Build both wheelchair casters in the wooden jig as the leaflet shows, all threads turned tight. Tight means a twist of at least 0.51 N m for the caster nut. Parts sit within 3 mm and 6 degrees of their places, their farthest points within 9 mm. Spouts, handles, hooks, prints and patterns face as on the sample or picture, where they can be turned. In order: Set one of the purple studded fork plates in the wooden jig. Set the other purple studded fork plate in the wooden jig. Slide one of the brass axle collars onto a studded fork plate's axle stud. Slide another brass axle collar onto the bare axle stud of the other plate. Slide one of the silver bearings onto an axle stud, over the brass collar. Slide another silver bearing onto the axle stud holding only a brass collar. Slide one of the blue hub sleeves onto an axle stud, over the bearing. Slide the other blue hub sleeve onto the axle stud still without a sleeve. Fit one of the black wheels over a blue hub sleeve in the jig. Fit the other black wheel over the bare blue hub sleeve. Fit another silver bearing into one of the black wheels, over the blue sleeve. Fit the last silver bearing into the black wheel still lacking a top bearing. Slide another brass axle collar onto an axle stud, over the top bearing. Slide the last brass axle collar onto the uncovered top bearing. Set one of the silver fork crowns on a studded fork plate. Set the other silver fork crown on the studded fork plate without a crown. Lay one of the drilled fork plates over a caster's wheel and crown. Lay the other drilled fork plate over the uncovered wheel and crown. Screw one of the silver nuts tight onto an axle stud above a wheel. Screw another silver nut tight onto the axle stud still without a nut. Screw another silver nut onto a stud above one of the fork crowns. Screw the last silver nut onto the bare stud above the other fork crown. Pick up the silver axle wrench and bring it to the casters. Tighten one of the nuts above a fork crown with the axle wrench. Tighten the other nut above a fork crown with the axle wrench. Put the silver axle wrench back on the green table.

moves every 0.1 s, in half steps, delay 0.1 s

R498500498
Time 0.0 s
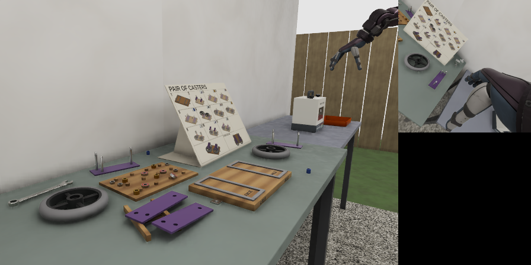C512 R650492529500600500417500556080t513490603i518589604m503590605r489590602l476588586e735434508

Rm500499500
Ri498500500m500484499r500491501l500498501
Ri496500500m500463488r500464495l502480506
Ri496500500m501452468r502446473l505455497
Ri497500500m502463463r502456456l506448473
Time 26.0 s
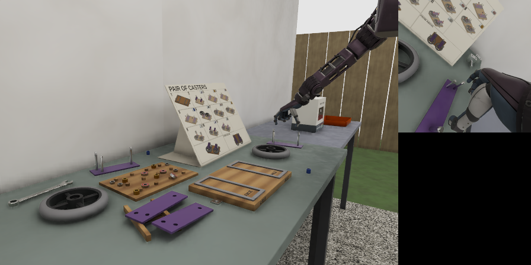C512 R600554545501600501419500559077t513485600i515594597m504554590r491539578l482532564e663463513

Ri502511494r500557502l492568497
Rm500520493l495542485
Rt500498497r501513493l501514488
Rl501505494
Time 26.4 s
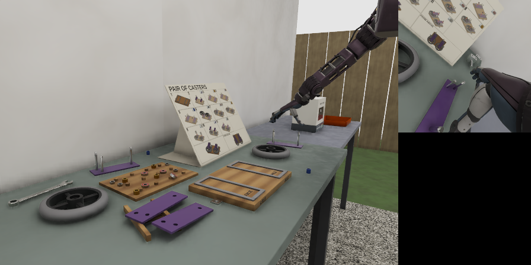C512 R600554545501600501419500559080t513470590i518610590m503606593r489604592l474600576e663463513

Rt500501501i500497503m500501500r500504498
Rt501506506i501491508m501495504r500484507l500497503
Rt501513511i502487511m501487510r500446505l502471517
Rt501517511i502480512m502482512r501428480l506439508
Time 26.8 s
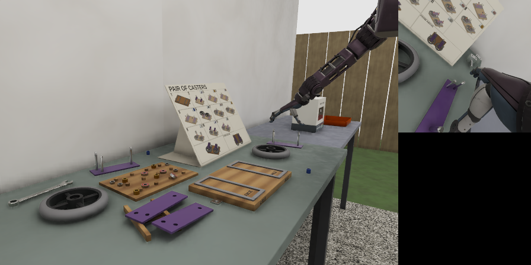C512 R600554545501600501419500559080t513471591i518608592m503610592r489608590l474604571e663463513

Rt499515509i501486508m501484510r502443462l507435479
Rr502474466l506457464
Rl502487470
Rl501499490
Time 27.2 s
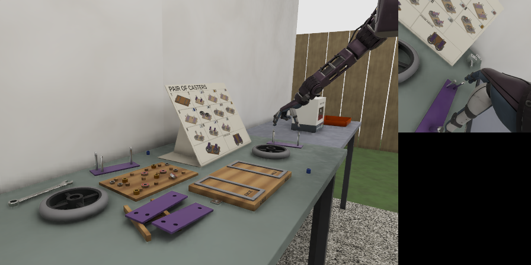C512 R600554545501600501419500559080t513488603i520590604m505591605r491535563l482534563e663463513

Rt500504501i500495501m500495500r500500496l500500496
R498500498500498500500t500512501i500488501m500488500
R494500499498496498500i500486501m500488500
R488502497496490496500t500513500i501488500m500488500
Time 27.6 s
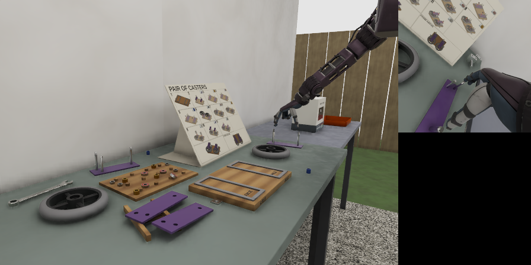C512 R600554545501600501419500558078t512494604i519584605m505585605r491534557l482533551e663463513

R482500500498486496500t500512500i501489500m500488500
R478500500498484496500t500513500i500489500m500488500
R478502500495482494500t500514500i500488500m500488500
R478504500495482492500t500512500i500489500m500488500
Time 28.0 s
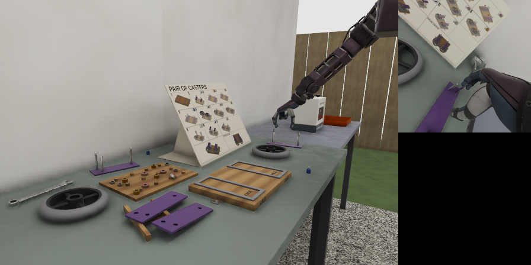C512 R597555545504600498413504550043t512511604i520567605m505568605r491534556l482532550e654459516

R478502504497482492500t500503500i500499500m500499500r500500499
R480500504499482494500t500501500i500496500m500497500e419466509
R480496506499482494500t500500499e438484504
R484502499497482492500t500501500i500497500e458500498
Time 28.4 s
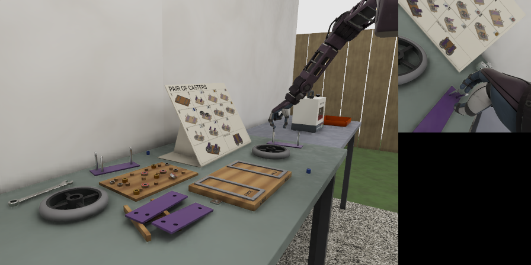C512 R592555547508600497408509537030t512518605i520560606m505562605r491534555l482532550e638453519

R484504497495484490500t500503500i500498500e467506495
R484504497497486492500t500501501m500498500
R486502499497488494500t500502500i500498500
R492500499500492496500i500501500
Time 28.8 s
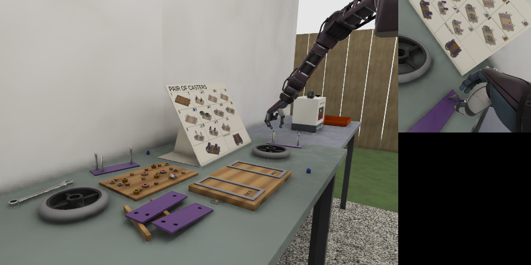C512 R589556547513599496405514527026t513520604i520557606m505559605r491534555l482532550e633454518

Ri500501500
hold
hold
hold
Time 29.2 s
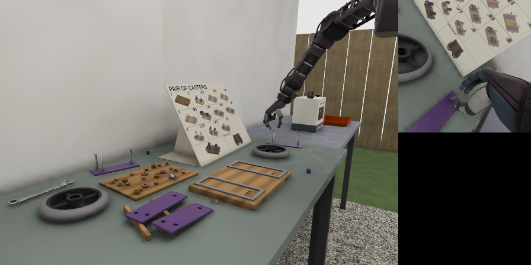C512 R588556547515599496404516524024t513521604i520558606m505558605r491534555l482532550e630454518

hold
Rt500498501i500503501m500498499
Rt500489502i498512502m499488491
Rt500480501i498523500m499480477
Rt501477499i494525498m500481467
Rt500478497i495519497m501490468
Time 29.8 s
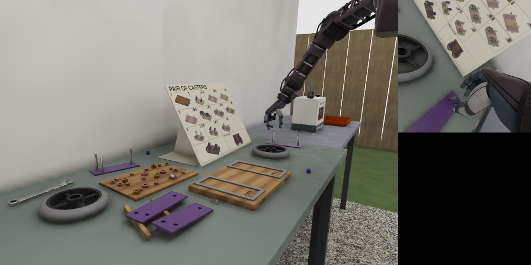C512 R588556547515599496404516524033t512512606i519569607m504546596r491534555l482532550e631454518

Ri495510497m501500481
Rm501500491
Rm500500497
Rm500499498
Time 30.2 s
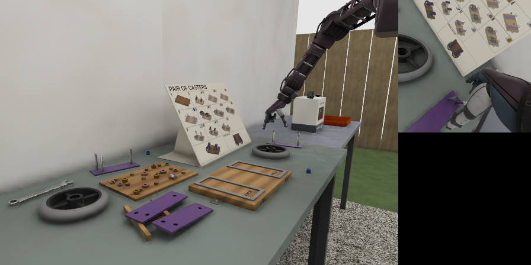C512 R588556547515599496404516524058t512491603i513587605m505537564r491534555l482532550e631454518

Rt500509501i500495500
R500500498t500517501i500488500
R500502498
R500506498t500513500e508512497
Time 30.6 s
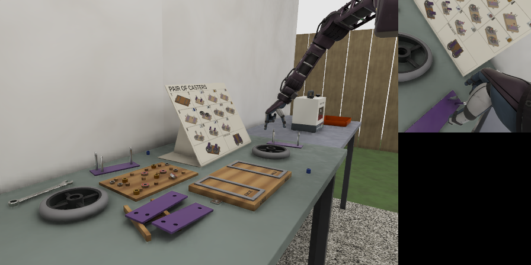C512 R588556547515599496404516524042t512501604i513576607m505536563r491534555l482532550e630455518

R500508498t500514500i500492499e510516497
R500510498t500514500i500488500
R500510498t500512500i500487500
R500510496t500509500i500488500
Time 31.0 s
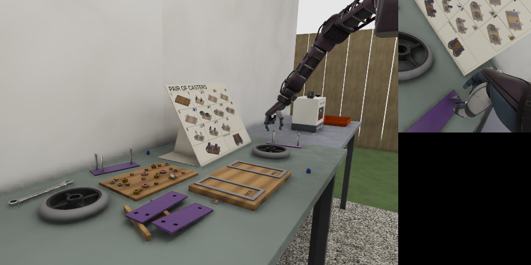C512 R588558547515599496404516524018t512519604i513563605m505536562r491534555l482532550e631458517

R500510496t500501500i500497500
R500510498t501506499i501493499m500500498r500500499l501501499
R500512498t500499500i500499500m500501500r500500501l501500500
R500512498t500504499i500494499m500500499r500500499e509520493
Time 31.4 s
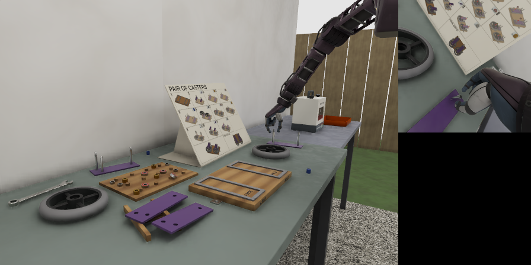C512 R588561547515599496404516524010t513523604i513557605m505536561r491534555l482533550e631460516

R502512498t500500501i499499500m500500501r500500501e508524495
R502510500t500503499i500497499r500499500
R500510498t500498500i500502500r500500501
R500508498500498500500t500504499i500497500r500500499
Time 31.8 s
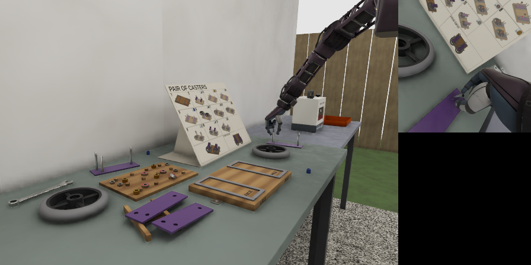C512 R588563547515599496404516524007t513525604i513554604m505536562r492534555l482532550e631464515

R500506498t501507499i501493499m500500498r500500498l500500498
Rt501511497i501489497m500500497
Rt500497501i500503501m500500501r500500501l500500501
Ri499506502m500500502l500500501
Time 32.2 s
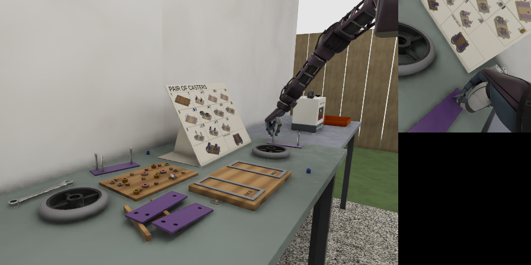C512 R588565548515599496404516523000t514531603i514549604m505536560r492534554l482532548e631466515

Rt499492502i499507502
Rt499496501i499503501
Rt500505500i501494500
Ri501493500
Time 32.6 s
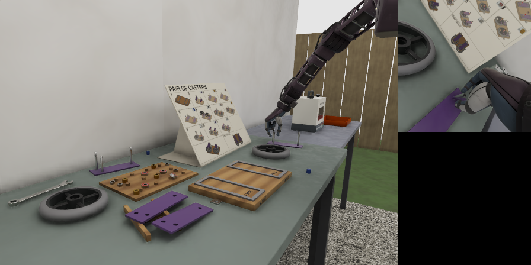C512 R588565548515599496404516523010t513523605i513555606m505536562r492534556l482532550e631466515

Rt500507500i501492500
Rt500505500i501493500
Rt500505500i500498499
R500500498t500505498i501492497
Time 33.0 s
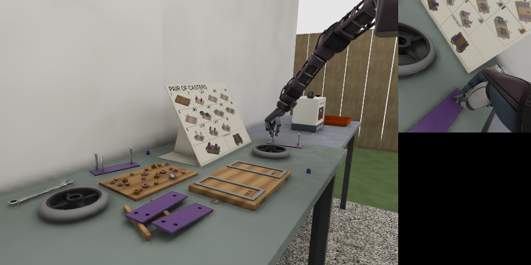C512 R588565548515599496404516523000t513530605i514548607m505536562r492534556l482532550e631466515

Rt502516494i503482492m500500498r500500498l500501499
Rt503526487i505474486m500500497l501500498
Rt504531484i506473484r500500497
Rt504531484i506473484m500500497l501500498
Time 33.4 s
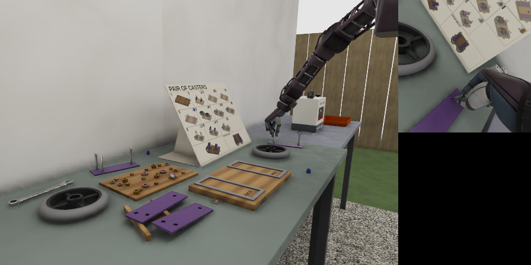C512 R588565548515599496404516523000t513530605i514544605m505537560r492534554l482533548e631466514

Rm500500497r500500498l501500498
Rt504530485r500500498
Rm500500497r500500498l500500498
hold
Rt503524489i504479490m500500498r500500498l500500498
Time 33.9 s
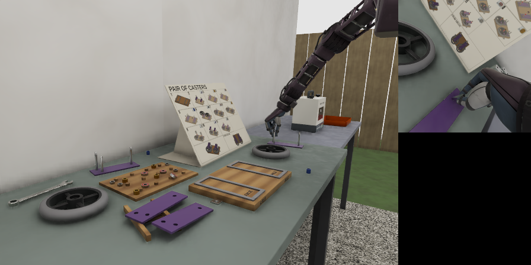C512 R588565548515599496404516523000t512531605i514545605m505537556r492534551l483533546e631466514

Rt502516494i502487495m500500498r500500498
R500496498m500500498r500500498l500501498
Rm500501498r500501498
R500494498
hold
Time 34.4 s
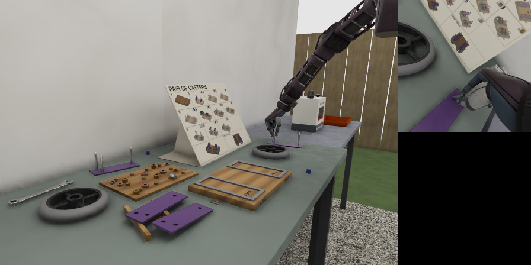C512 R588565548515599496404516523000t513531604i513546606m505537554r492534549l482534543e631466515

R500490496t502517494i503483493r500501499l500501500
R500488496t503519492i504481491
R502486498t503522490i504478489
R502486498t503525488i504476487r499501499
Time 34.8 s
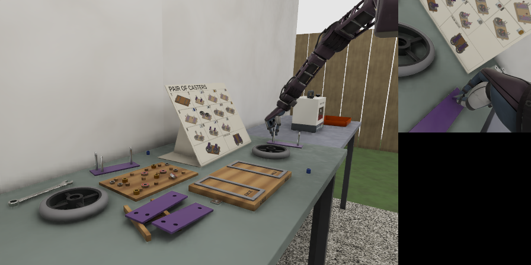C512 R588564548515599496404516523000t513531605i515546606m505538553r492535547l482535543e631464515

R500486498t504528486i505474486
R500488498t504531484i505472484
R500490498
R502496496t505524487i505476485
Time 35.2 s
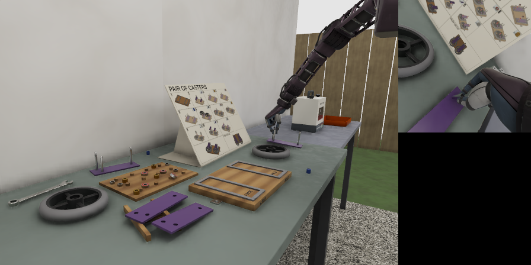C512 R588561548515599496404515523000t511536603i515541604m505538553r491536547l482535543e632462516

hold
Rt507514493i503488492
Rt507513493
R500496498t506509496i501493496m500500501r500500501
R500490498t505493502i498511503m500500502r500500503l500500502
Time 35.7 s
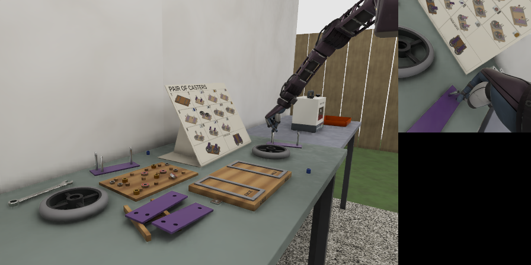C512 R588561548515599496404516523000t508545599i517529599m505538553r491536547l482535543e632462516

R500482498500502500500t503473506i496531507m500500505r500498507l501498506
R500474496t502467506i497535506m500499506r500499505l500499504
R500472498500510502500t502468506i497535506m500500505r500500502
R500474498500522504500t503481502m500500503r500500502l500500501
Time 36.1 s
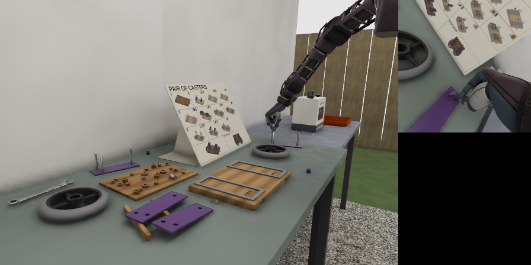C512 R588558548515599496404516524002t509529603i514549604m505537557r491534552l482533547e632458517

R500482498499536506500m500500504
R500490500499550506500t502498500m500499503l500500501
R502496500499558506500t502499499r500500502l500500501
R500498498501562508500
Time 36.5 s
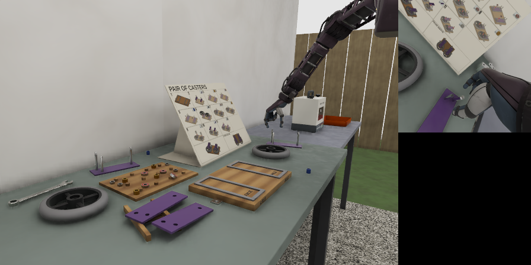C512 R588555548510599492412512546029t511510605i513568605m505537562r491534554l482533548e634453518

R500496498503562510500e514500501
R500498498503562508500l501500501e524516500
R502498498503562508500e532526497
R502498498503562508500e532532493
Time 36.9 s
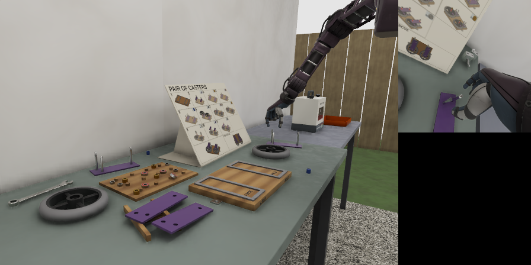C512 R587554548500600491440507580030t513510604i513568605m505536563r491534555l482533549e636453519

R500496498505560506500
R500498498507560505500
R498498498507556505500
R500498498506548503500
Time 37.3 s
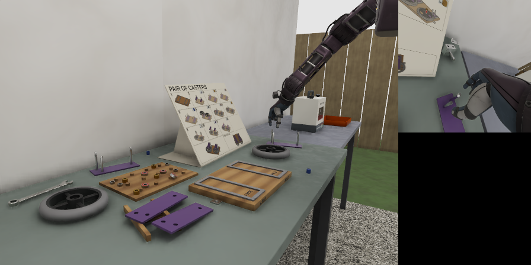C512 R587554548492600495480503598030t513510604i513569605m505536563r491534556l482533550e639459517

R500498498504534502500
R500500498502516502500
hold
R500498498
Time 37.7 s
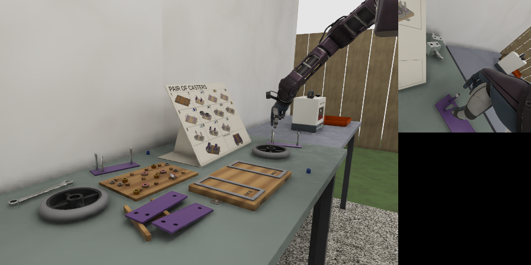C512 R587554548489599500505500600030t513510604i513569605m505536563r491534556l482533550e637461517

hold
hold
R500502498
R500506498500500502500
R500514498
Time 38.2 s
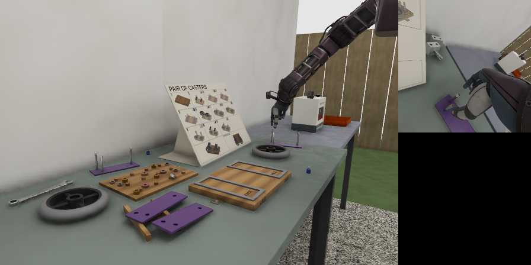C512 R587554548489599501505500600030t513510604i513569605m505536563r491534556l482533550e637461517

R500522498500500504500
R498526498
R500530498
R500530498
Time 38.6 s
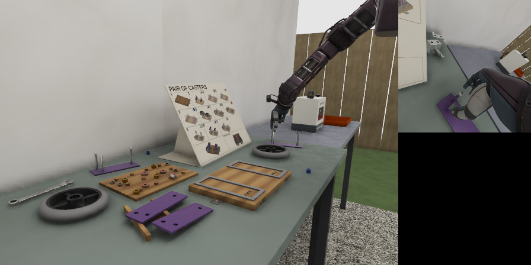C512 R587558548487599500505500600030t513510604i513569605m505536563r491534556l482533550e636464515

R500530496
R500526498
R500524496
R500518498
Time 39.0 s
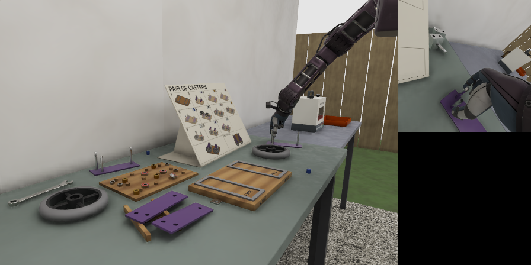C512 R587565548487599500505500600030t513510604i513569605m505536563r491534556l482533550e633469513

R500514498
R500510498
R500510498
hold
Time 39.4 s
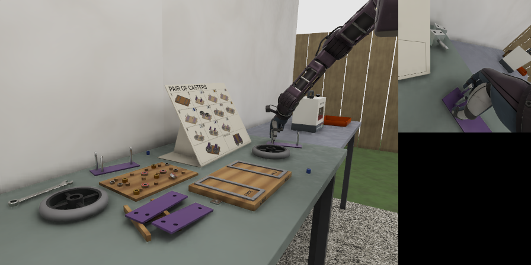C512 R587568548487599500505500600030t513510604i513569605m505536563r491534556l482533550e632472512

hold
hold
Rt500506500i500495500
hold
Ri500495500
